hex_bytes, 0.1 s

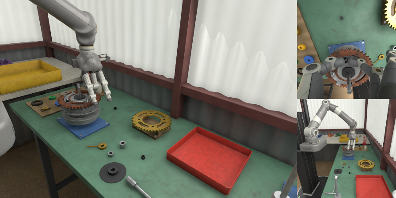R -241 361 796, 0 100 0, 61 0 -79, 7, tips 0 -17 158, 30 117 163, 0 13 160, -30 114 166. Base. Camera 1243, 2 44 90, 100 -5 0

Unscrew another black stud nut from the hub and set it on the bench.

8058007FF804805559FFF80080F7F48007E68148007F47F48007F181D800800800
